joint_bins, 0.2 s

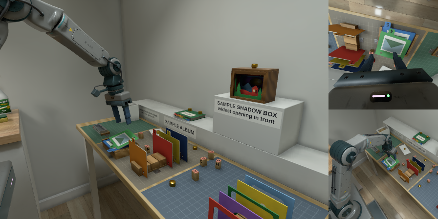R joints -14 27 8 100 -12 47 8, 571 161 149, 15 -5 -99, -35 93 -10, 56. Torso joints 474. Base. Camera 317 -604 408, 49 83 -26, 86 -52 -2

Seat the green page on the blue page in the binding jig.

112 123 118 154 131 91 178 129 128 128 128 128
